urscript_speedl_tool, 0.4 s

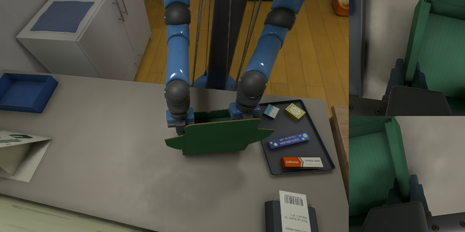R -32 666 297, 0 99 -14, -100 -1 -6, 13. L 192 666 313, 1 99 -14, -100 0 -6, 13. Base. Camera 719, -8 87 49, 100 9 0

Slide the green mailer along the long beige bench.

speedl(in_tool([-0.054, -0.011, -0.007, -0.04, -0.01, 0.28]), a=5) # right
rq_move(229) # right
speedl(in_tool([0.007, -0.007, 0.002, -0.04, 0.01, 0.28]), a=5) # left
rq_move(229) # left
set_base([0.000, 0.000, 0.000])
